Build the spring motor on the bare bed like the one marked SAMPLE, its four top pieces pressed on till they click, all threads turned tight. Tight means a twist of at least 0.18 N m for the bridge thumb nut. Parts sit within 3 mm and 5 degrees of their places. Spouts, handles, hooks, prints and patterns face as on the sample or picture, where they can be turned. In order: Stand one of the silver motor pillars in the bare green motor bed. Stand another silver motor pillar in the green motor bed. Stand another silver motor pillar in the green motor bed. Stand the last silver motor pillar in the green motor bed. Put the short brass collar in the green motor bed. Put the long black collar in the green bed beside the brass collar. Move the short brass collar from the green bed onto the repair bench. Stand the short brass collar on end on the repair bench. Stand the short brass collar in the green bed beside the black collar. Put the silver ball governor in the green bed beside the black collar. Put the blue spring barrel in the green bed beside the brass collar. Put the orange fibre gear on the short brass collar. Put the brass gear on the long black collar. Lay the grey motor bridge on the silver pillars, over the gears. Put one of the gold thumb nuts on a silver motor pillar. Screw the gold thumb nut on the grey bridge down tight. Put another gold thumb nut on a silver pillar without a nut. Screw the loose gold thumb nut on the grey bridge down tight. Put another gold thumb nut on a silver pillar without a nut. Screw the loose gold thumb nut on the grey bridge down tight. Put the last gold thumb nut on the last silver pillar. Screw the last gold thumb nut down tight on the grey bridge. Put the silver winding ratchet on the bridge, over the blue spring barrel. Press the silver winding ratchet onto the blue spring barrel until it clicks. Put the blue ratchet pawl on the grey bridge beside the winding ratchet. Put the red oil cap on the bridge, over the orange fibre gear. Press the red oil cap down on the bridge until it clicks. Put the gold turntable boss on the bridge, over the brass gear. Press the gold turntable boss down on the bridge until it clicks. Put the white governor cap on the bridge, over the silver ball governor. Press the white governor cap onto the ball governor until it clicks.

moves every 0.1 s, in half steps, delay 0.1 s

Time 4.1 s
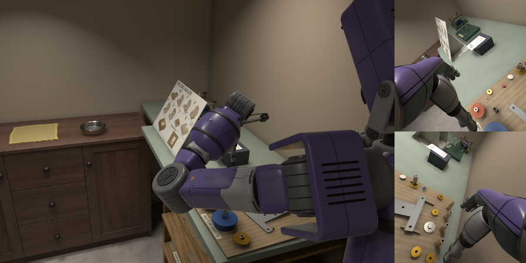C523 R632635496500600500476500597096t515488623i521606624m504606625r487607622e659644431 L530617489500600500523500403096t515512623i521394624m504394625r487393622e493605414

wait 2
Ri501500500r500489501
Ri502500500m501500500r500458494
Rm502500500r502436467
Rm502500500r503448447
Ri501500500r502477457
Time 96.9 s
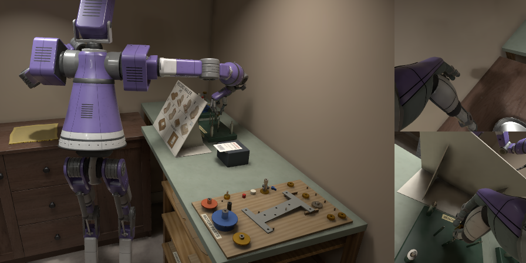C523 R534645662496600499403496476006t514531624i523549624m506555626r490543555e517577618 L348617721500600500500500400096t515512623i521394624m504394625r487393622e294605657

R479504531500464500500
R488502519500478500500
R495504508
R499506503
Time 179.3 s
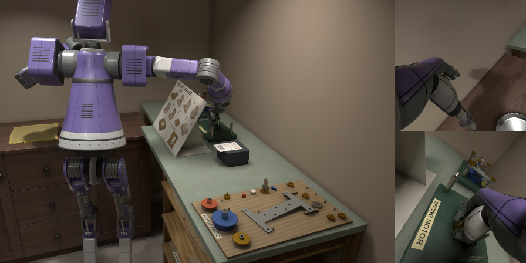C523 R529666669499600506482494598015t515531624i524562626m506560625r490543557e515574590 L342617719500600500504500400096t515512623i521394624m504394625r487393622e291605653

Ri500500499r500498507
R500494500t500499500i500501499m500502500r500499505
R500474500r500499504
R502446496
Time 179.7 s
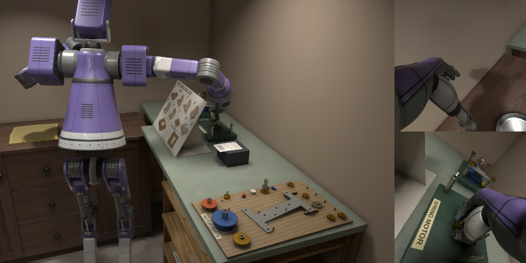C523 R529666669499600506482494598018t515530624i524564625m506563625r490541564e515574590 L342617719500600500504500400096t515512623i521394624m504394625r487393622e291605653

R505412490t500499500
R517400471498504501500
R537420438498514501500
R554448408500522500500
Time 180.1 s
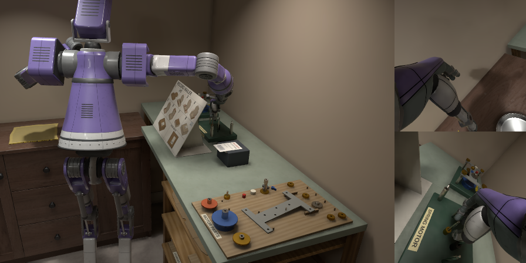C523 R531651666499600506483494598020t515529624i524565625m506564625r490540566e513566583 L342617719500600500504500400096t515512623i521394624m504394625r487393622e291605653

R565476392501526502500
R568492385500528500500
R570500384500528500500
R568500385500528500500e470506451
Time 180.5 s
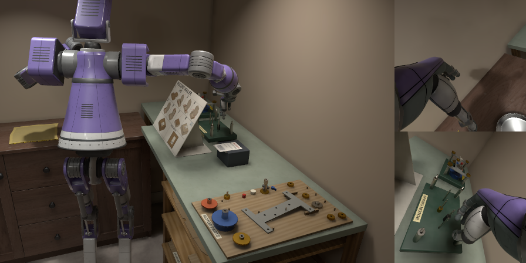C523 R543644646500600506500494600020t515529624i524565625m506564625r490540566e506563568 L342617719500600500504500400096t515512623i521394624m504394625r487393622e291605653

R568500385498526501500
R569498383498526501500
R570498384499526498500e478532464
R568500385499528498500
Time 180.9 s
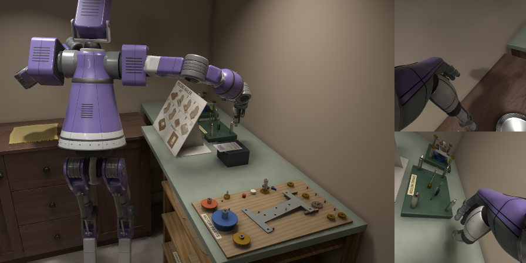C523 R558643622500600506519494598020t515529624i524565625m506564625r490540566e500565559 L342617719500600500504500400096t515512623i521394624m504394625r487393622e291605653

R568500385500528500500
R564504390500526500500
R560512400499524498500
R548524421497520499500
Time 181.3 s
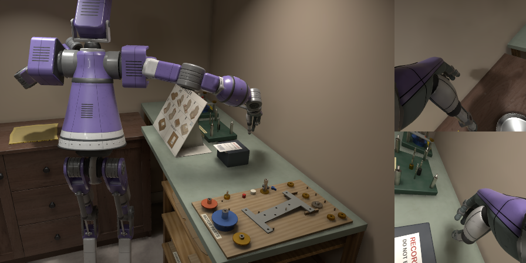C523 R571644599502600506538493592020t515529624i524565625m506564625r490540566e498573555 L342618719500600500504500400096t515512623i521394624m504394625r487393622e291604652

R529536456e507544515
R511536484
R503522498
R500506500
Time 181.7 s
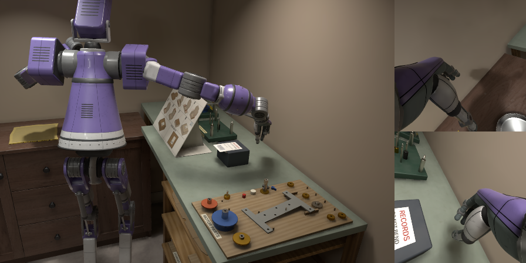C523 R578650588502600506546494589020t515529624i524565625m506564625r490540566e499581557 L342618719500600500504500400096t515512623i521394624m504394625r487393622e291604652

hold
hold
B497500498
B487499490
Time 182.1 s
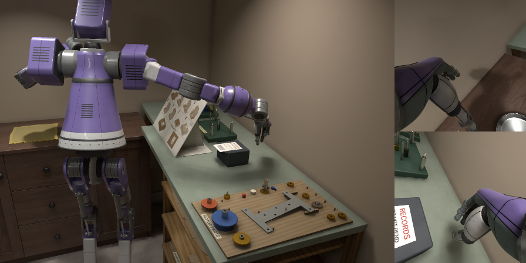C523 R578651588502600505545494589020t515529624i524565625m506564625r490540566e500582557 L342617719500600500504500400096t515512623i521394624m504394625r487393622e291604652

B472498479
B457497468
B446496460
B442496457
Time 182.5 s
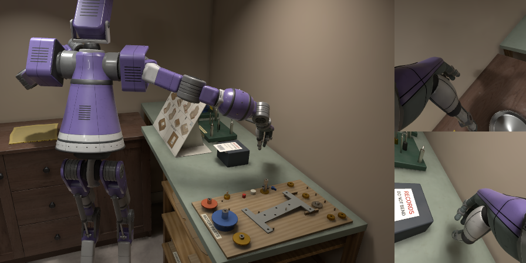C523 R578650575503600504549495587020t515529624i524565625m506564625r490540566e498582542 L347618715500600499500499400096t515512623i521394624m504394625r487393622e295604648

B445497460
B456497468
B472498479
B489499491
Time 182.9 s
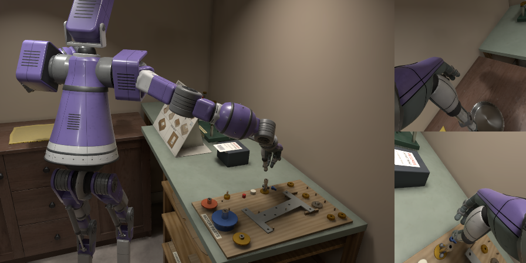C523 R576651529503600505559494581020t515529624i524565625m506564625r490540566e493582508 L363617695500600500489500401096t515512623i521394624m504394625r487393622e303604636

hold
hold
hold
hold
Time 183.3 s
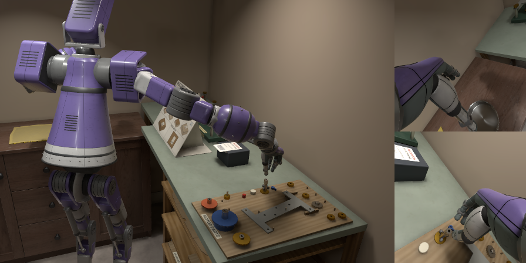C523 R575651521503600505561494579020t515529624i524565625m506564625r490540566e492582504 L366618692500600500486500401096t515512623i521394624m504394625r487393622e304604635

hold
hold
hold
hold
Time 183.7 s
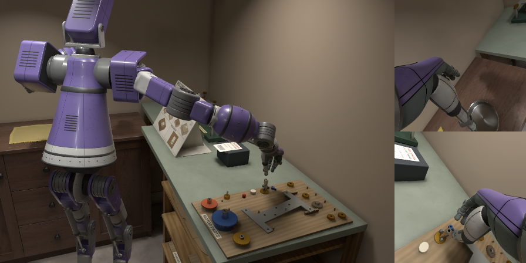C523 R575651520503600504561494579020t515529624i524565625m506564625r490540566e492582504 L366617691500600500486500401096t515512623i521394624m504394625r487393622e304604635

hold
R498510501
R495520503
hold
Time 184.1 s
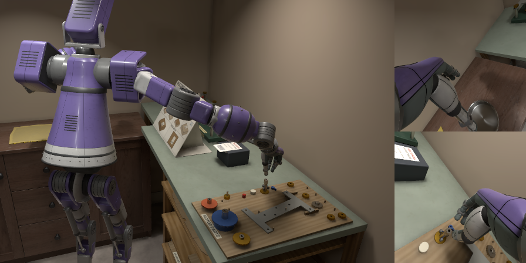C523 R575651520503600505561494579020t515529624i524565625m506564625r490540566e492582504 L366617691500600500486500401096t515512623i521394624m504394625r487393622e304604635

R498506501
hold
hold
R500518500
R500538500
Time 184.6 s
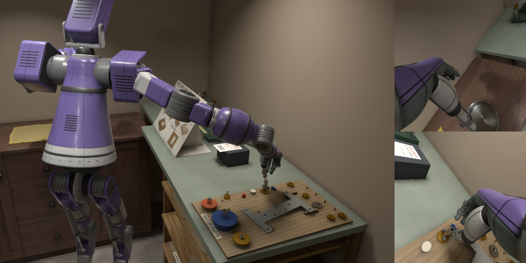C523 R574653520503600504561494579020t515529624i524565625m506564625r490540566e492583504 L366617691500600500486500401096t515512623i521394624m504394625r487393622e304604635

R503546501
R503540501
R500526500
hold
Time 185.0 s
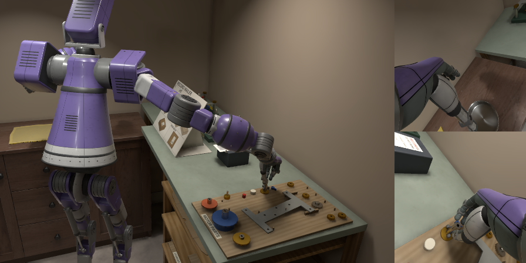C523 R575661520503600505561494579020t515529624i524565625m506564625r490540566e493589506 L366617691500600500486500401096t515512623i521394624m504394625r487393622e304604635

hold
Rt500503500i500498500m500497500
Rt500505500i500496500m500495500
Rt500505500
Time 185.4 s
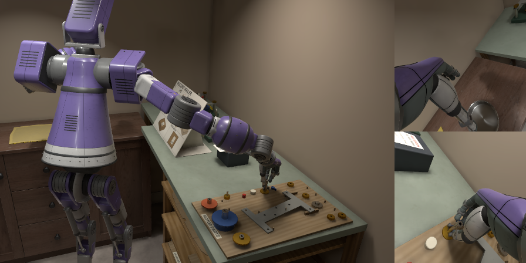C523 R575663520503600505561494579018t515530624i524564625m506563625r490540566e493590507 L366617691500600500486500401096t515512623i521394624m504394625r487393622e304604635

Rt500505500i500496500m500495500
Rt500505500i500496500m500495500
Rt500505500i500496500m500495500
Rt500502499i499500500m500499499
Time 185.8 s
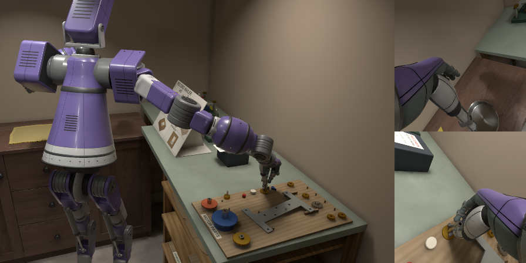C523 R575663520503600504561494579009t515535625i524560625m506558626r490540566e493590507 L366617691500600500486500401096t515512623i521394624m504394625r487393622e304604635

Rt501506498i499498499m500498498r500500499
Rt501511496i499496498m500496497r500500497
Rt501512496i499495498m500495497
Ri499494498m500494498r500500497
